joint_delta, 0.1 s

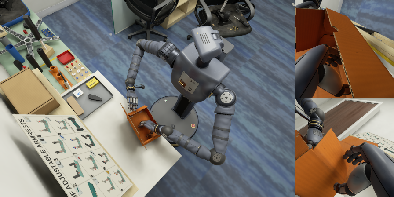R joints -18 57 -18 115 2 32 24, 416 -174 837, 66 60 -45, 12 51 85, 63, tips 15 8 124, 21 87 125, 4 85 125, -12 86 122, -27 85 110. L joints 61 37 -93 112 -129 33 150, 445 -19 759, 48 -16 -86, 25 97 -4, 58, tips 15 -10 124, 21 -84 125, 4 -83 125, -12 -84 122, -28 -86 110. Torso joints 622. Base. Camera 763 205 2015, -36 -28 -89, -71 70 7

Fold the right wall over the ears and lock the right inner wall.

R581548422520466422549505t501498500i501503500m500502500r500502500l499505498 L498497496493500500498502t503499501i501497501r500500500 B500500500
